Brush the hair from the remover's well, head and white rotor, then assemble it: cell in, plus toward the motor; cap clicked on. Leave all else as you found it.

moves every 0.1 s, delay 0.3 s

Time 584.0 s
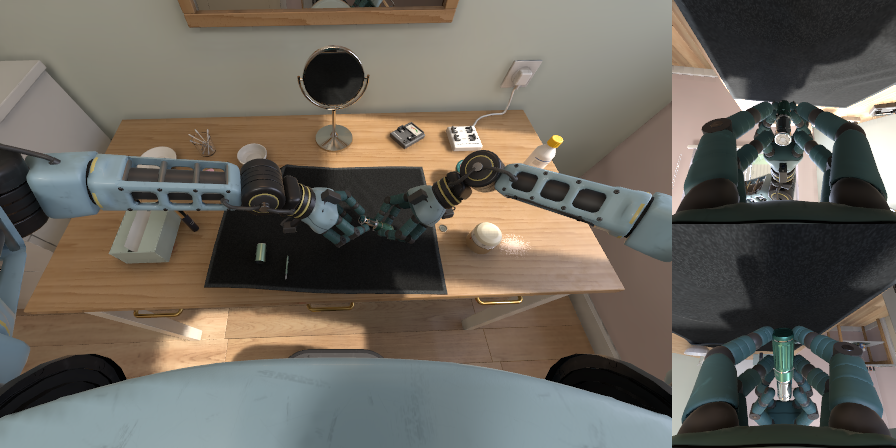C560 R529633325431571486518499402017t519483630i519516631m481516631r481483630e614566278 L511623322570570512482501598027t519522631i519479631m481479631r481521631e404558292 E500560

Ri499465478m499466479r499536477
Ri499465478m499466479r499536477
Ri499465478m499466479r499536477
Ri499465478m499466479r499536477
Ri499465478m499466479r499536477
Ri499465478m499466479r499536477 L499500498
Ri499465478m499466479r499536477 L498499498
Ri499465478m499466479r499536477 L497499498
Ri499465478m499466479r499536477
Ri499465478m499466479r499536477 Lt500495500i500505500m500505500r500495500
Ri499465478m499466479r499536477
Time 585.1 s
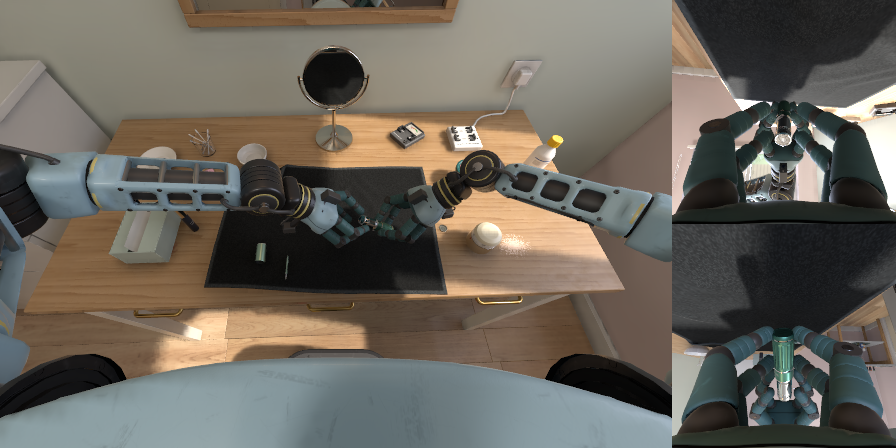C560 R529633325431571486518499402017t519483630i519516631m481516631r481483630e614566278 L511623322570570512482501598026t519521631i519479631m481479631r481521631e403558292 E500560

Ri499465478m499466479r499536477 Lt500495500i500505500m500505500r500495500
Ri499465478m499466479r499536477 Lt500499499i500503499m500503499r500497499
Ri499465478m499466479r499536477 Lt500495497i500509496m500510496r500490496
Ri499465478m499466479r499536477 Lt500490496i500517493m500518492r500482492
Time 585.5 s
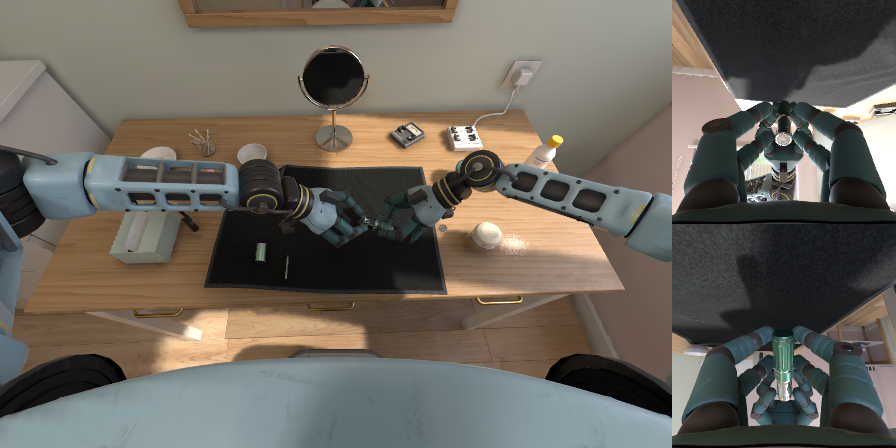C560 R529633325431571487518499402017t519483630i519516631m481516631r481483630e614566278 L510622321570570512482501598020t519517631i519482631m481482631r481518631e403558292 E500560

Ri499465478m499466479r499536477 Lt500487494i500520490m500523489r500477489
Ri499465478m499466479r499536477 Lt500491496i500515493
Ri499465478m499466479r499536477 Lt500497499i500505498m500519492r500482492
Ri499465478m499466479r499536477 Lt500504502i500495502m500509497r500492497
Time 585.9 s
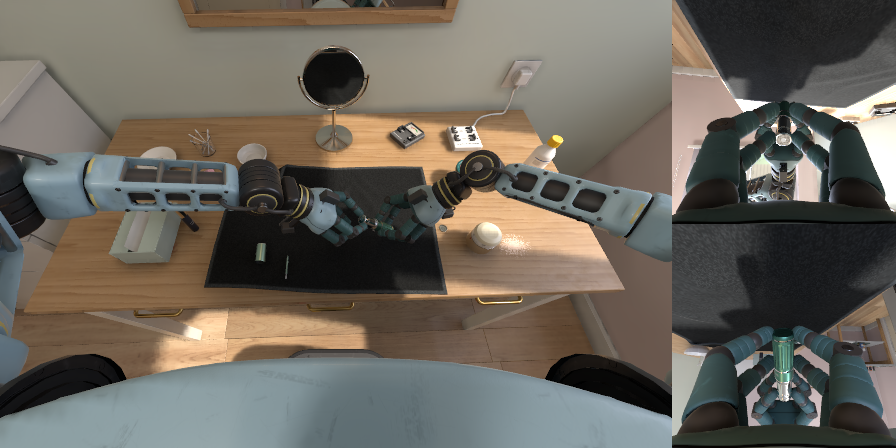C560 R529632325431571487518499402017t519483630i519516631m481516631r481483630e614566278 L510623321570570512482501598000t519509628i519494627m481484630r481515630e403558292 E500560

Ri499465478m499466479r499536477 Lt500508503i500490504m500503499r500498499
Ri499465478m499466479r499536477 Lt500506502
Rt501521491i499465478m499466479r499536477 Lt500499499i500501499m500511496r500489496
Ri499465479m499466480r499536477 L500500499t500490496i500513494m500519492r500481492
Ri499465478m499466479r499536477 Lt500488495i500517491m500523489r500477489
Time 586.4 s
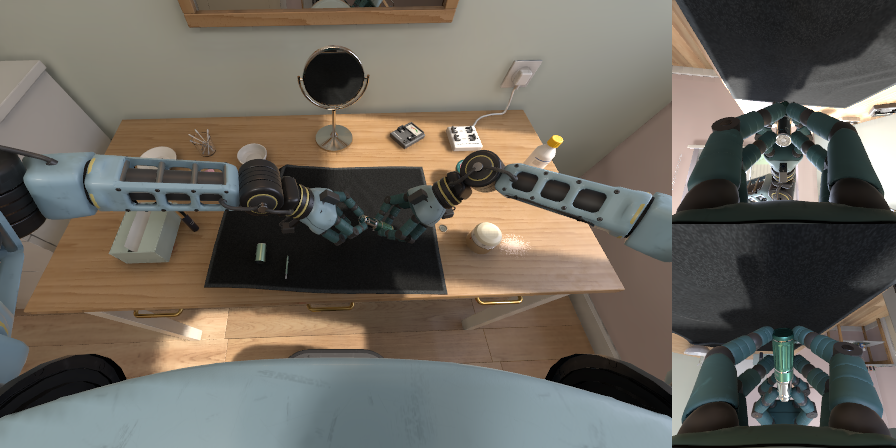C560 R529632325431571487518499402017t519483630i519516631m481516631r481483630e614566278 L510623321570570512482501598006t519513629i519490628m481483631r481516630e403558292 E500560

Ri499465478m499466480r499536477 Lt500492497i500512494r500478490
Ri499465478m499466480r499536477 Lt500498499i500505498m500518492r500482492
Ri499465478m499466480r499536477 Lt500504502i500495502m500509497r500492497
Ri499465478m499466480r499536477 Lt500508503i500490504m500502499r500498499
